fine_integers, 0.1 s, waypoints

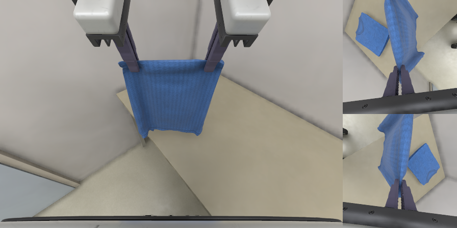R 456 -99 1201, 38 0 -93, 93 -1 38, 8. L 455 97 1201, 37 0 -93, -93 0 -37, 7. Base. Head 0 50. Camera 147 0 1369, 64 0 -77, 0 -100 0
45591,-9875,120134,20136,20035,3976,763,45483,9654,120149,-20099,20112,-3895,745,0,0,0,9,8736

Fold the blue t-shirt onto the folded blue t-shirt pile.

45520,-9888,120213,20102,20047,3997,443,45446,9677,120178,-19984,20241,-3908,588,0,1,1253,-40,8716
